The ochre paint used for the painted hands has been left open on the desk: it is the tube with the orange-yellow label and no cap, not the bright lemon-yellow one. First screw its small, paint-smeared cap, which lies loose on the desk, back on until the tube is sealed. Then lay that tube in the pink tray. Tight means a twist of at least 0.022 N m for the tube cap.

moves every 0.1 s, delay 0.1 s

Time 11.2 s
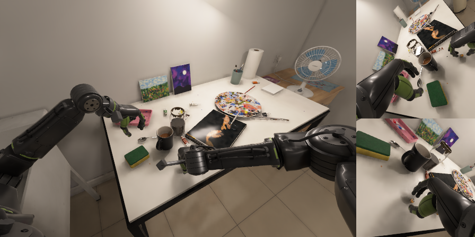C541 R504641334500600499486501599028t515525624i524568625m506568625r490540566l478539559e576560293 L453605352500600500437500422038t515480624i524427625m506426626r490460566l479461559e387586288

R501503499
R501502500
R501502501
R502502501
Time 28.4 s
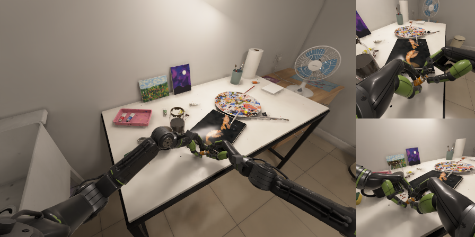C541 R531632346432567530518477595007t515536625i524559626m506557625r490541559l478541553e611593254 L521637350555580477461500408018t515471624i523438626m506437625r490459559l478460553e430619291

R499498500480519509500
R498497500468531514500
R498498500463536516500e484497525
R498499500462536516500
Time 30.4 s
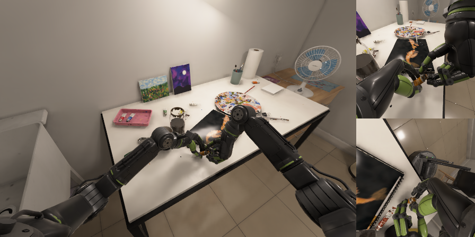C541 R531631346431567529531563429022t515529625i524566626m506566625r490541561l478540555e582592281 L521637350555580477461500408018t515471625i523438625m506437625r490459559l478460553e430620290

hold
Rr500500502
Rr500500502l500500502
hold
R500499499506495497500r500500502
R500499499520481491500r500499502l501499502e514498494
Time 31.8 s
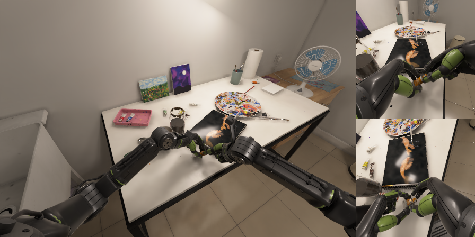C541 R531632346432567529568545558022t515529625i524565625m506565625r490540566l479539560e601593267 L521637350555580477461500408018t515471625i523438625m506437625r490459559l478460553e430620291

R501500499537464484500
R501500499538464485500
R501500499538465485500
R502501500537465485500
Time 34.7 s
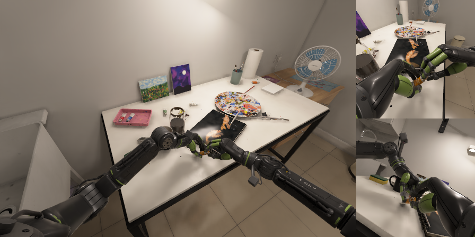C541 R531632346431567529463433565006t515537625i524559625m506557626r490540561l479540556e608597255 L521637350555580477461500408018t515470624i524438626m506437626r490459559l478460553e430620291

R498498500464537516500
R499498500464536516500
R499498499463535516500
R498498500463535515500
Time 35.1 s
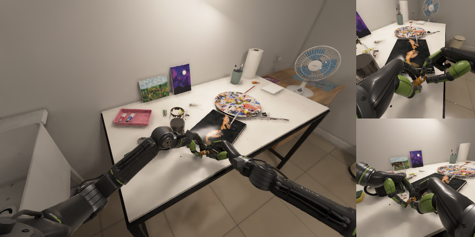C541 R531632346431566530520478595007t515536625i524559625m506557626r491541560l479541554e611593254 L521637350555580477461500408018t515470624i524438626m506437626r490459559l478460553e430619291

R498498500463536515500e483497526
R498498501463536515500
R498497502463535516500
R499498502462535516500e475495529
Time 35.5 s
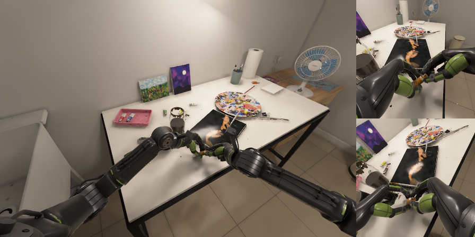C541 R531632346431566530564536568007t515537625i524559625m506557626r491541559l479541554e605592264 L521637350555580477461500408018t516470624i524438626m506437626r490459559l478460553e430620291

R499498501463535516500
R499497502463536516500
R499498502463536516500
R499498502462536516500
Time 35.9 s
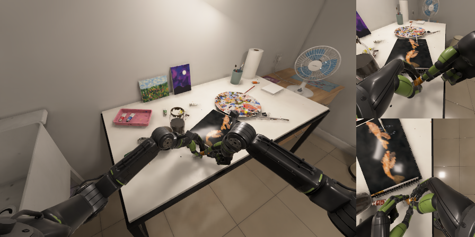C541 R531632346431566530569572499007t515537624i524559625m506557626r491541559l479541554e594591274 L521637350555580477461500408018t516470624i524438626m506437626r490459559l478460553e430620291

R500499502462536517500e474495518
R500499501468530514500t501504499i500498500m500498499
R500499500483516508500t500501500i500499500m500499500
R500499499496505502500t500498500i500502500m500502500
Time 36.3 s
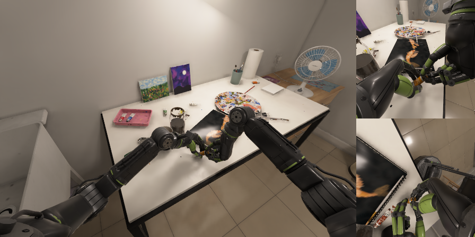C541 R531631346431567529535565433007t515537624i524560625m506557626r491541559l479541554e584590281 L521637350555580477461500408018t516470624i524438626m506437626r490459559l478460553e430620290

R500499499t500496500i500504500m500504500
Rt500492500i500507500m500508500r500500501l500500501
Rm500508500r500500502l500499502
Rt500496500i499501500m500505500l500498503 Lt499493498i499506498
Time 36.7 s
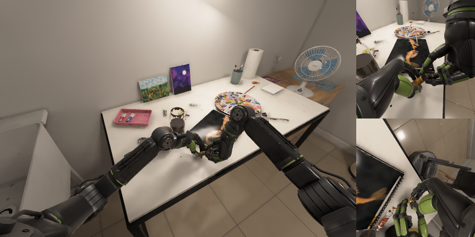C541 R530631346432567529531563429015t515533625i524564626m506561626r491541560l479541554e583590282 L521637350555580477461500408018t516470624i524438626m506437626r490459559l478460553e430620290

Rm500501500r500500502l500498503
Rr499500502
Rl501500502
Rr500500502
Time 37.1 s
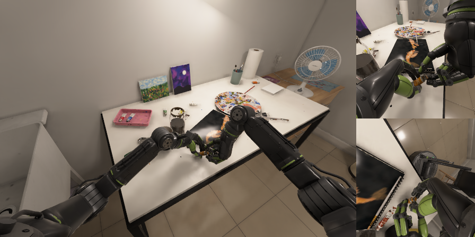C541 R530631346432567529531563429022t515529625i523565626m506566626r490541562l478538557e583590281 L521637350555580477461500408018t514471624i524439625m506437625r490459559l478460553e430620290

Rr500500502 Lt501493499i499504499m500503499
Rr500500502l500500501
R500499499506495498500r500500502
R500499499520481492500
R500499498532469486500
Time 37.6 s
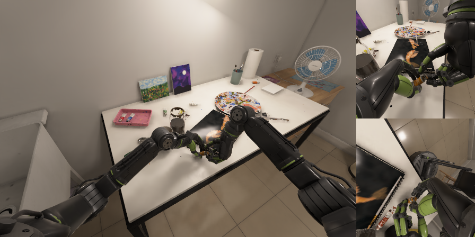C541 R530631346431566530533565432021t515529625i523565626m506565626r490541565l479539559e583590281 L521637350555580477461500408018t515471625i524438626m506437625r490459559l478460553e430620290

R500498498536465484500
R500498498537465484500
R500499498537464483500e527500480
R500499498537465484500
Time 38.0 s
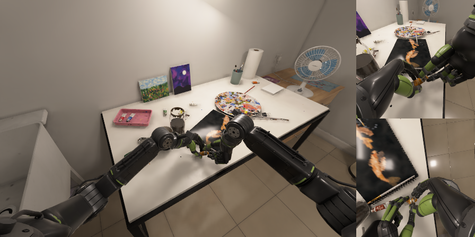C541 R531632346431566530568573495021t515529625i523565626m506565626r490541566l479539559e593592275 L521637350555580477461500408018t515471625i524438626m506437625r490459559l478460553e430620290

R500499498537464484500
R501500498537464484500e525503473
R501499498537465484500
R501500498537465484500
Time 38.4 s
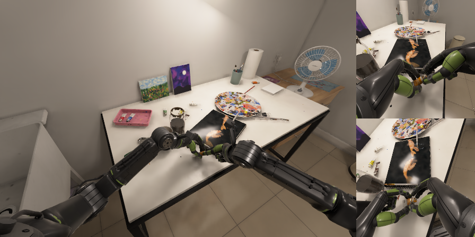C541 R530632346431567529565538566021t515529625i523565626m506565626r490541566l479539559e604592265 L521637350555580477461500408018t515471625i524438626m506437625r490459559l478460553e430620291

R501500499537465485500e516501477 Lt502493498
R501500500537465485500
R502500501537465485500
R502501500537464484500
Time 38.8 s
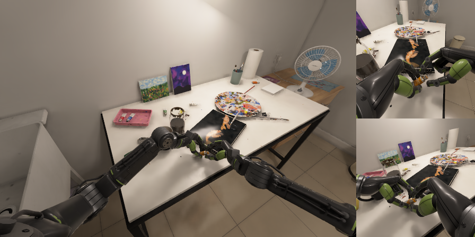C541 R530632346431567529522481596021t515529625i523565626m506565626r490541566l479539559e611593256 L521637350555580477461500408018t515471625i524438626m506437625r490459559l478460553e430620291

R502500500537465484500
R501500501537465485500
R501500500536464485500
R500499500536464485500
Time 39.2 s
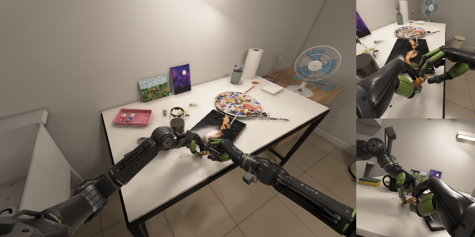C541 R531632346432567530465435567021t515529625i523565626m506565626r490541566l479539559e608597255 L521637350555580477461500408018t515471624i524438626m506437625r490459559l478460553e430620291

R499498500536464485500
R499498500531469487500
R500497500517483493500
hold
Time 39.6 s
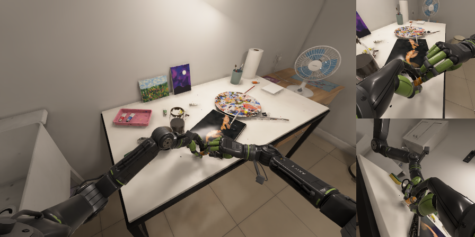C541 R531632346431567530431428502021t515529625i523565626m506565626r490541566l479539559e599596267 L521637350555580477461500408018t515471624i524438626m506437625r490459559l478460553e430620291

hold
Rt500506500i500494500m500494500
R499499499500500500500
Rt500506500i500494500m500494500
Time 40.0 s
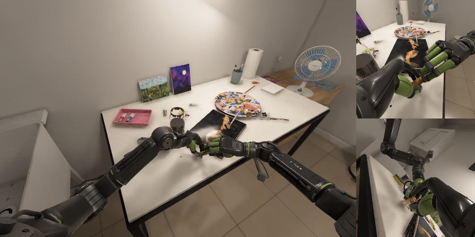C541 R531632346431566529430429496020t515530625i523564626m506564626r490541566l479539559e598595268 L521637350555580477461500408018t515471624i524438626m506437625r490459559l478460553e430620291

Rt500505500i500493500m500494500
Rt500505500i500493500m500494500
Rt500500499i500499499m500496499
Rt501506498i499497498m500498498
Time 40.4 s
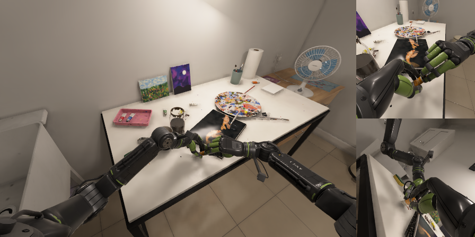C541 R531632346431566529430429496008t515534625i524557627m506557627r490541566l479539559e598595268 L521637350555580477461500408018t515471624i524438626m506437625r490459559l478460553e430620291

Rt501511496i499495497m500497497r500500497l500501498
R500499499495506502500t501513496l501500497
R500499499481519508500t501511497m500496498l501501497
R500499499469530514500r500500497l501501497
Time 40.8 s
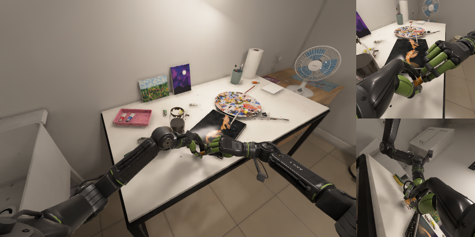C541 R531632346432567530430428500006t515536624i524557626m506557625r490541564l479539558e599595267 L521637350555580477461500408018t516471624i524438626m506437625r490459559l478460553e430620290

R500498498464535516500m500495498
R499498498464536516500i498494498r500500497l500500498
R499498498464536516500r500500497l500500498
R499498499464536516500
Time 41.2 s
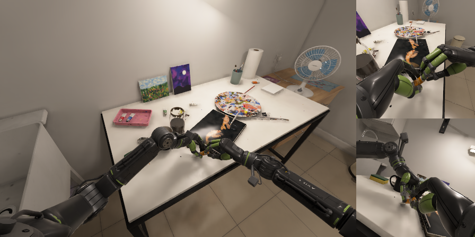C541 R531632346432567529462433564006t515536624i524557626m507557625r490541561l479540555e608597255 L521637350555580477461500408018t516471624i524438626m506437625r490459559l478460553e430620291

R499497500463536516500t502510497r500501497l500501498
R499498500464535516500 Lt500493499m500503499
R499499499464535515500
R499499499463535515500r499501499l500501499
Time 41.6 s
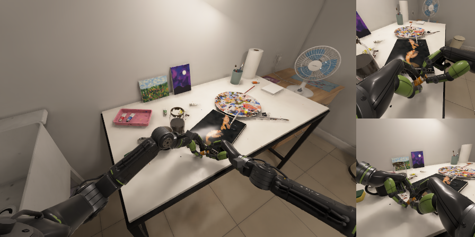C541 R531632346431566529518476595006t515536624i524557626m507557625r490541558l479541552e611592255 L521637350555580477461500408018t516471624i524438626m506437625r490459559l478460553e430620291

R499498500464535515500e485496524
R499498500463536515500
R499498501463535515500
R499498501469529513500e480496524
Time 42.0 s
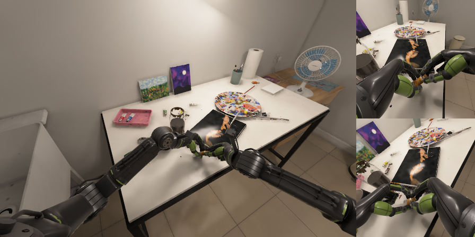C541 R531632346431566530563534570006t515536624i524557626m507557625r490542557l478542551e605591264 L521637350555580477461500408018t515471625i524438626m507437625r490459559l478460553e430620291

R499497500483516507500
hold
hold
hold
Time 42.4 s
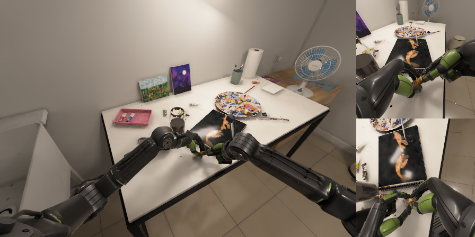C541 R530632345431566529572558538006t515536624i524557626m507557626r490542557l478542551e600590270 L521637350555580477461500408018t515471625i524439626m507437625r490459559l478460553e430620291

hold
hold
R500499500
R500499501
hold
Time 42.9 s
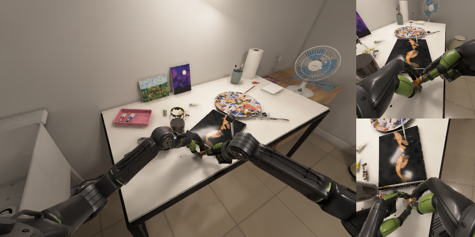C541 R530632346431566529572558538006t515536624i524557626m507557626r490542557l478542551e600590270 L521637350555580477461500408018t515471625i524438626m507437625r490459559l478460553e430619291

hold
R500498499
R500498499498502501500 Lt500490497i500505498m499504498r499499499l500499499
R500498500490510504500 Lm499505498r499499498
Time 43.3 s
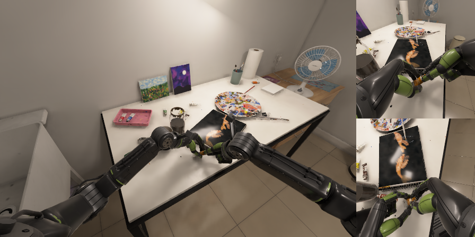C541 R530632346431566529572558538006t515536624i524557626m507557626r490542557l478542551e600590270 L521637350555580477461500408018t515471625i524438626m507437625r490459559l478460553e430619291

R500499500482518508500t503510497r500501499 Ll500499498
R500499500478521510500 Li499506499r500499498
R500498500477522510500
R500498500477522510500
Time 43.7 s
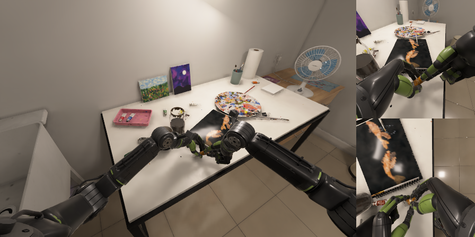C541 R530632346431566529570572502006t515536624i524556625m507558626r490543556l478542551e595590274 L521637350555580477461500408017t515470624i524438626m506437625r490458557l478458551e430620291

R500498500477522510500e485496513
R500499500477522510500
R500499500477522510500
R500499500477522510500
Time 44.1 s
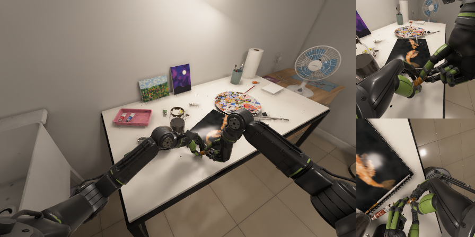C541 R530631346431567529552573455006t514536624i524556625m507559626r490543556l478542551e589589279 L521637350555580477461500408017t515470624i524438626m506437625r490457556l478458551e430619291

R500499499479520509500t505510497i499497499m499493497
R500498499487513506500
hold
Rt503508498i500499500
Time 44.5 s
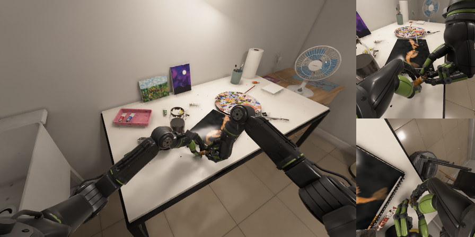C541 R531631347431567529531563429005t516537624i523555625m506560626r490543556l478542551e583589282 L521637350555580477461500408017t514470624i524439626m506437625r490457556l478458551e430619291

R500499499
Ri500498499m499491496
Rt501508497
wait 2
Rt500506498i500499500m500493497
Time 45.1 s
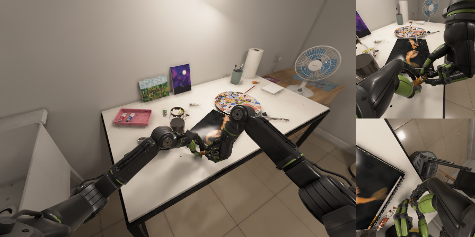C541 R530631347431567529531563429005t517538624i524554625m506560626r490543556l478542551e583589282 L521637350555580477461500408017t514470624i524439626m506437625r490457556l478458551e430619291

Rt500502500i500499500m500498499
Rt500499500i500501500m500501500 Lt502490498i499506498
Rt500497500i500503500m500503500
Rt501495500i500506500m500504500
Rt500491500i501511500m500507499r500498503l500499501
